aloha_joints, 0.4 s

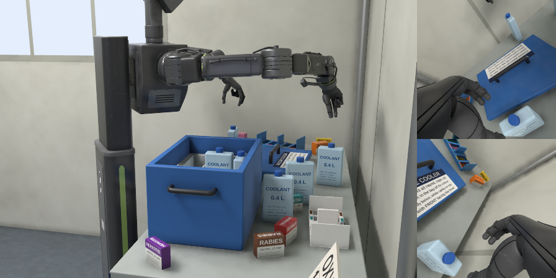R joints 96 43 -101 75 90 -53 -14, 654 -247 272, 7 -26 -96, 73 67 -12, 54, tips 13 6 105, 20 72 106, 5 73 106, -8 34 55, -18 32 50. L joints 101 65 -103 125 76 -59 33, 457 194 271, -10 7 -99, -85 51 13, 54, tips 12 -6 105, 20 -73 106, 5 -73 106, -9 -34 55, -18 -33 50. Torso joints 700. Base. Camera -434 -1623 580, 38 90 -23, 92 -39 0
[1.769, 1.138, -1.800, 2.183, 1.329, -1.033, 0.575, 0.68, 0.012, -0.006, 0.105, 0.020, -0.073, 0.106, 0.005, -0.073, 0.106, -0.009, -0.034, 0.055, -0.018, -0.033, 0.050, 1.679, 0.756, -1.755, 1.308, 1.566, -0.927, -0.253, 0.67, 0.013, 0.006, 0.105, 0.020, 0.072, 0.106, 0.005, 0.073, 0.106, -0.008, 0.034, 0.055, -0.018, 0.032, 0.050, 0.700, 0.000, 0.000, 0.000]

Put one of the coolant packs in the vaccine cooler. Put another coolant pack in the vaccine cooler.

[1.722, 1.128, -1.819, 2.166, 1.289, -0.987, 0.556, 0.68, 0.012, -0.006, 0.105, 0.020, -0.073, 0.106, 0.005, -0.073, 0.106, -0.009, -0.034, 0.055, -0.018, -0.033, 0.050, 1.638, 0.758, -1.760, 1.298, 1.551, -0.888, -0.261, 0.66, 0.013, 0.006, 0.105, 0.020, 0.072, 0.106, 0.005, 0.073, 0.106, -0.009, 0.034, 0.055, -0.018, 0.032, 0.050, 0.700, 0.000, 0.000, 0.000]
